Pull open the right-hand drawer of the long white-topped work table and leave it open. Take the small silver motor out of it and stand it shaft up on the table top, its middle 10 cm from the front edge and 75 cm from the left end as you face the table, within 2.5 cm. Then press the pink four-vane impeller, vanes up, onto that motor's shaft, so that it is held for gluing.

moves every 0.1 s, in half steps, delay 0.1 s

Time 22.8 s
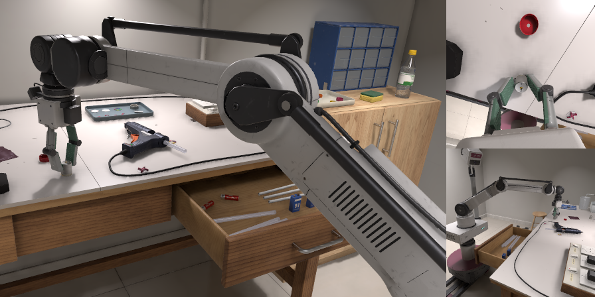C522 R414603465500600500545500590032e515536387

hold
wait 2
R500480500
R500460500
R510444502500504500500
R520444504500508500500
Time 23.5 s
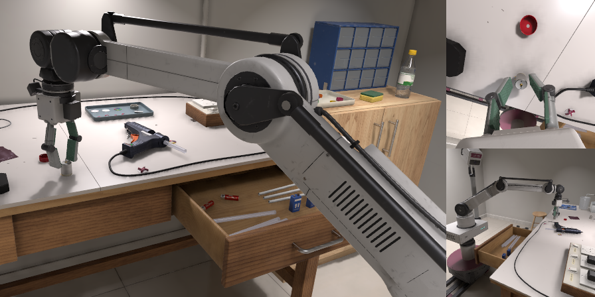C522 R414600465500600500545500590035e515536387

R540462508500516500500
R553482509500520500500
R564496512500524500500
R568502513500526500500
R568502513500528500500
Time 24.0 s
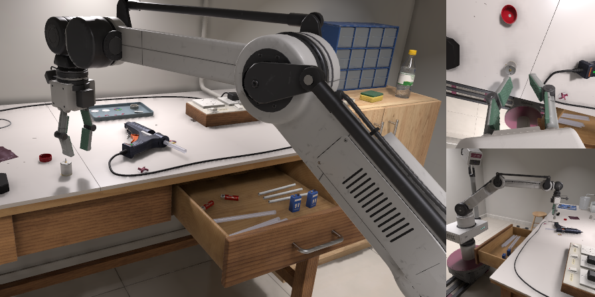C522 R423594467500600500555500584035e521528386

R568502513500528500500
R568502513500526500500
R568500513501526498500
R566500512501526498500
R566502512501526498500
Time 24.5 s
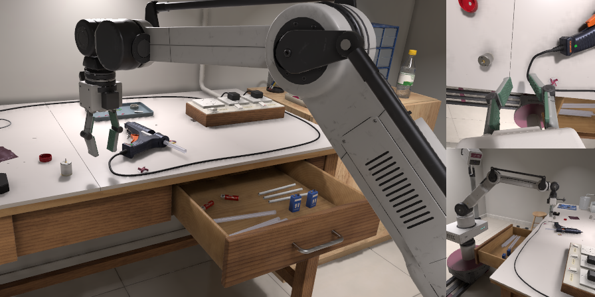C522 R436594469500600500570500572035e530519384

R568502513500524500500
R566506512500524500500
R568522513498518499500
R568538513498514499500
R558546511
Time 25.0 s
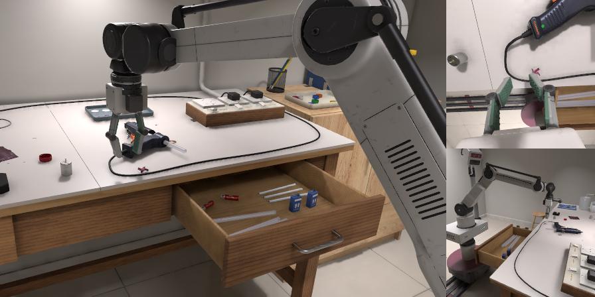C522 R450596472500600500580500560035e538512382

R546542508
R528528505
hold
hold
hold
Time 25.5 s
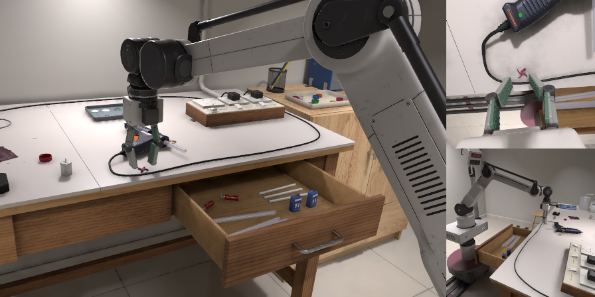C522 R457603474500600500581500558035e541510383

hold
R499502502
R498506506500502500500
R499508508
R498510510500504500500
R498510510
R499512508
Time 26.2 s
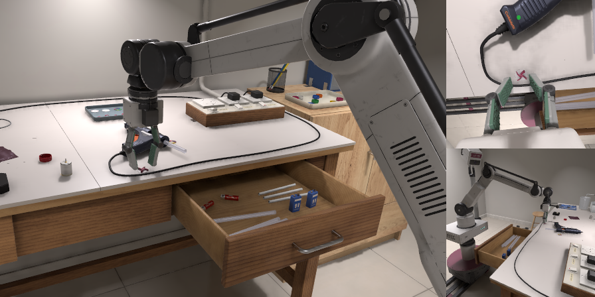C522 R457604475500600500582500557035e541511384

R498514506500502500500
R499512502
R499512502
R500510500
R500510500
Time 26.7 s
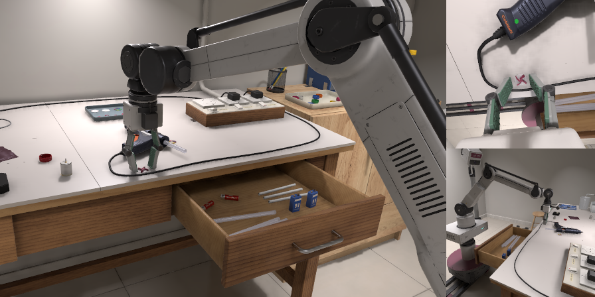C522 R457606476500600500583500556035e540512385

R500508500
R500508500
R500500500
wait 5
R500500500500500500477
hold
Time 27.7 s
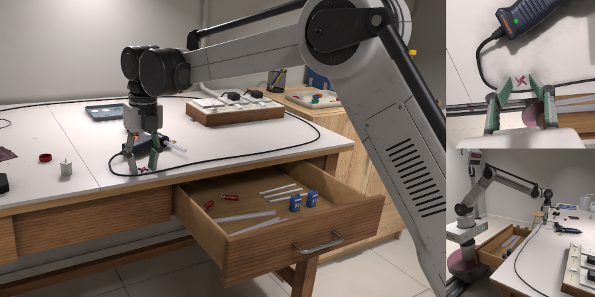C522 R457607476500600500583500556035e540512385

hold
hold
hold
hold
hold
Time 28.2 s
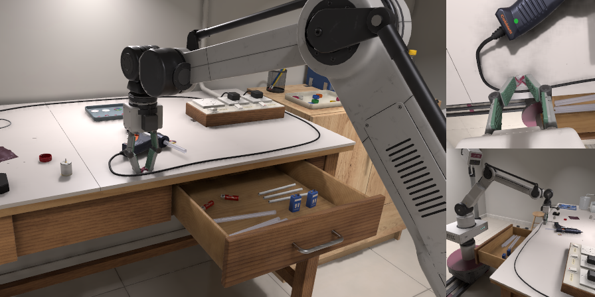C522 R457607476500600500583500556019e540512385

R500500500500500500490
hold
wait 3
R496480498
R493460497
R486432496
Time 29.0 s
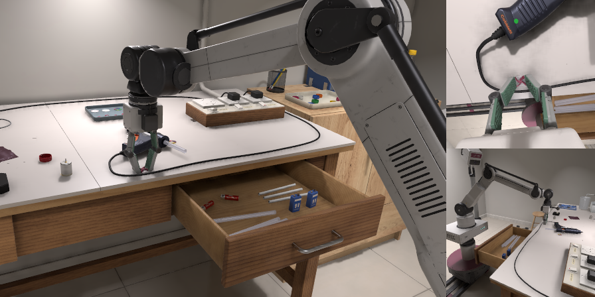C522 R457606476500600500583500556019e540512385

R483418495
R467414491
R448422485
R418446479
R392470473
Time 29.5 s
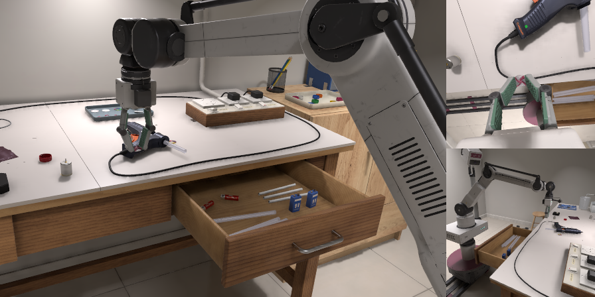C522 R452591474500600500583500556019e539511383

R377488468
R371496466
R377500466
R387502468
R409502475
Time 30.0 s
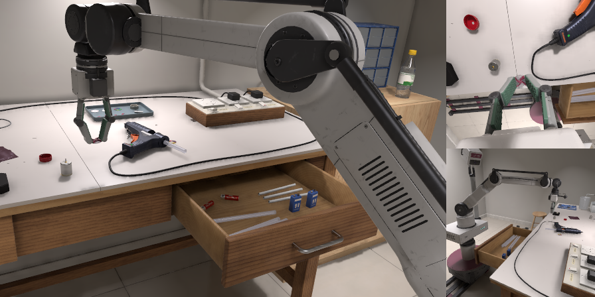C522 R429587468501600500583500556019e526523385

R432502481
R459500489
R481500494
hold
hold
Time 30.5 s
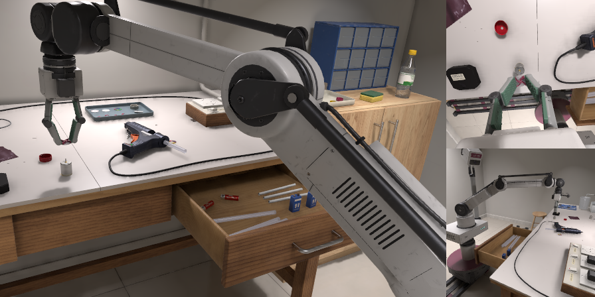C522 R416588465500600500583500556019e517534386

hold
R500518500
R500536500
R500550500
R500550500
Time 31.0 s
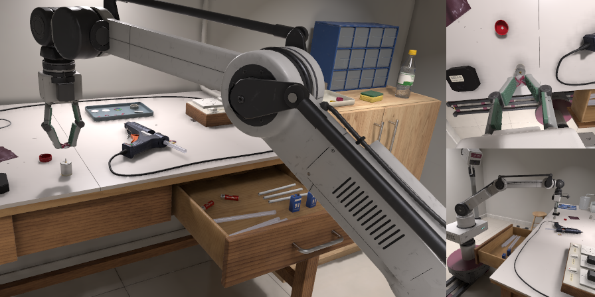C522 R415591464500600500583500556019e517534386

R500538500
R500526500
R500516500
R500514500
hold
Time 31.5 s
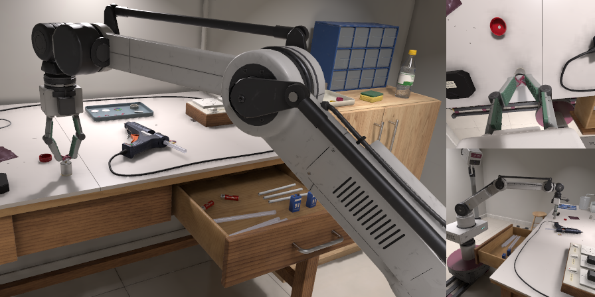C522 R415597464500600500583500556019e517533386

hold
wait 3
R500502500
R500506500
R500510500
R500516500
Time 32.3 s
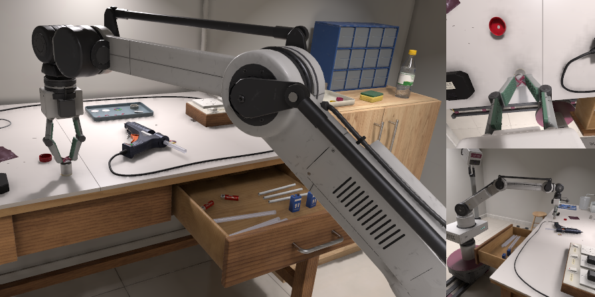C522 R415598464500600500583500556019e517533386

R500520500
R500524500
R497526501
R497528501
hold
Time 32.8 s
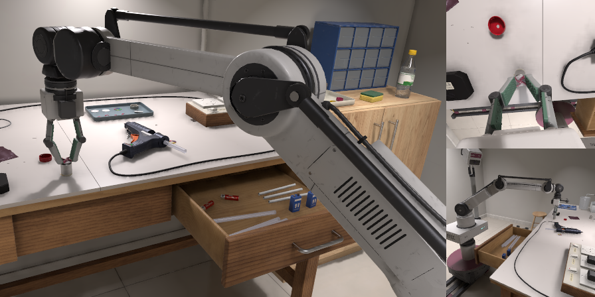C522 R416599464500600500583500556019e517533386

hold
R499522502
R499516502
R499508502
R499502502
R499496502
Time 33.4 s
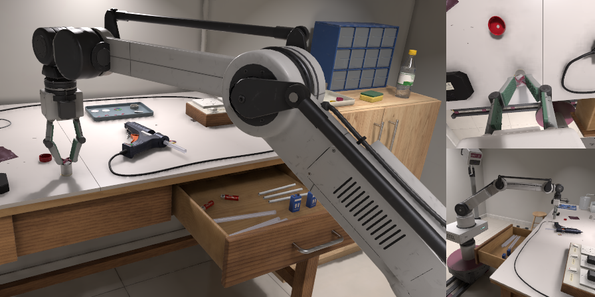C522 R416599464500600500583500556019e517534386

R500494500
R500492500
hold
hold
hold
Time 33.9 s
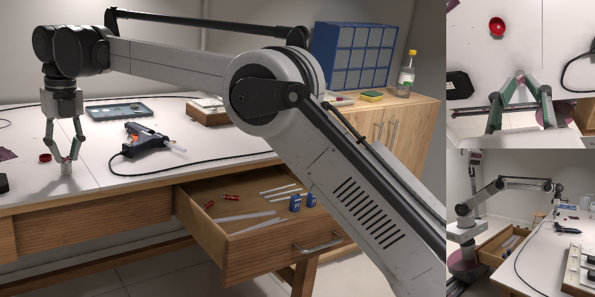C522 R416598464500600500583500556019e517533386

hold
R500502500
R500504500
R500506500
R500506500500500500524
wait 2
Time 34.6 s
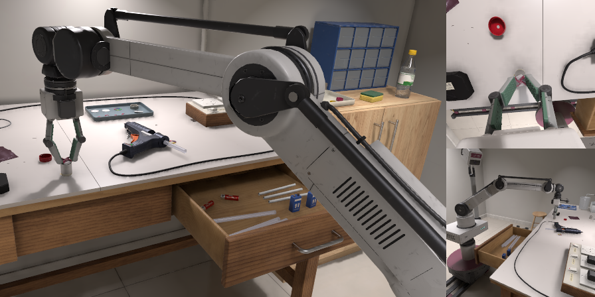C522 R416599464500600500583500556023e517533386

hold
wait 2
R500498500
R500482500
R500462500
R502440496
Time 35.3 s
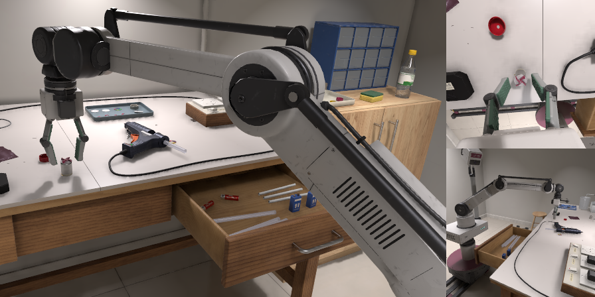C522 R416598464500600500583500556044e517533386

R503426493
R507416483
R511414479
R512426477
R510442480
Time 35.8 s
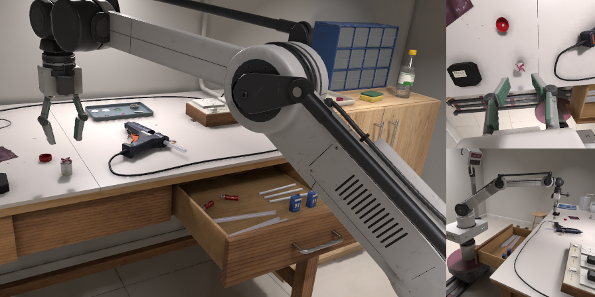C522 R416584462500600500583500556044e518531385

R507464488
hold
R501494498
hold
hold
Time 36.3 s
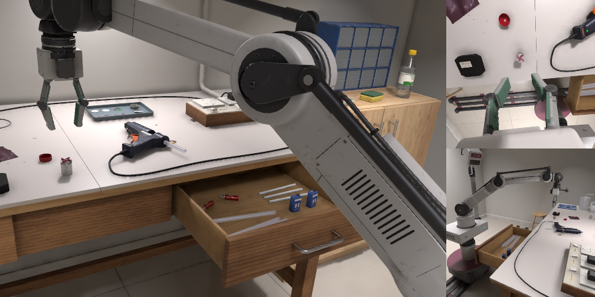C522 R418577460500600500583500556044e519528383

hold
hold
hold
hold
hold
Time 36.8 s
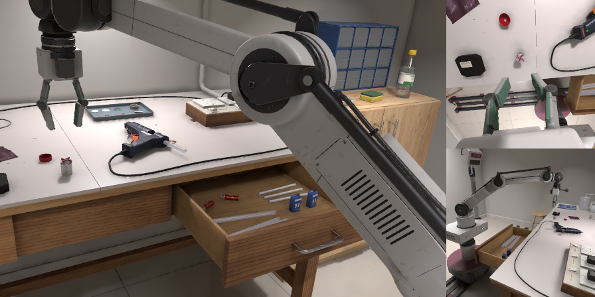C522 R418576460500600500583500556044e519528383

hold
hold
hold
hold
hold
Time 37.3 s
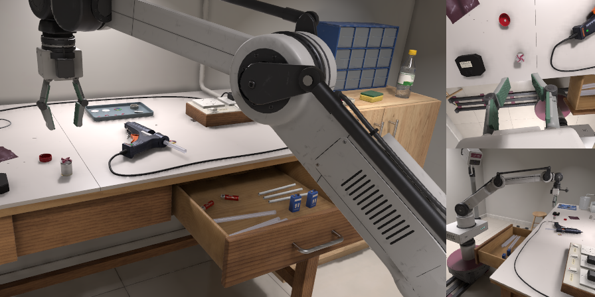C522 R418576460500600500583500556044e519528383

done
